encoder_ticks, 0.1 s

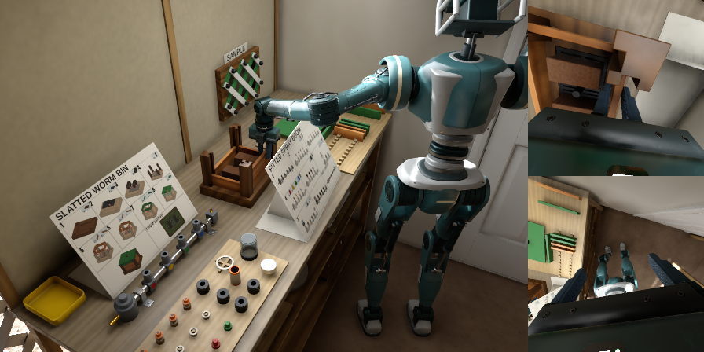R joints 143 25 -112 89 -43 96 -123, 404 -103 1332, 0 0 -100, 0 -100 0, 110. L joints 87 133 -106 99 -91 72 -59, 73 646 967, 0 0 -100, -42 -91 0, 20. Torso joints 492. Base. Camera -1241 632 1835, 80 1 -59, 1 -100 -1
3679,2332,771,3056,1557,3140,643,110,3040,3565,837,3172,1012,2862,1373,20,492,0,0,2048

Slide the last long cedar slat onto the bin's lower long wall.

3679,2332,771,3056,1557,3140,643,110,3039,3566,839,3173,1012,2863,1373,26,492,0,0,2048
